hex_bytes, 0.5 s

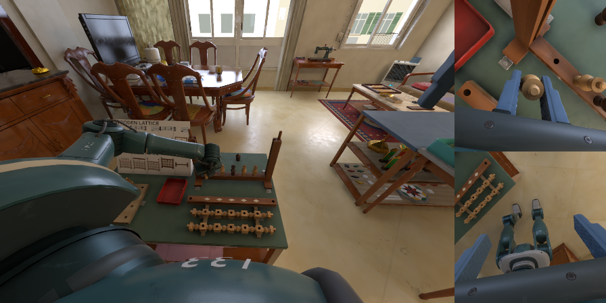R 305 71 156, 0 100 0, 86 0 -51, 110. L -101 542 477, -21 91 37, 88 2 47, 25. Base. Head 31 41. Camera 661, 0 65 76, 100 0 0

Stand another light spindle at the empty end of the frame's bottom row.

8008008008008008000009859F1A0F7167F99D8DC7800800800800800
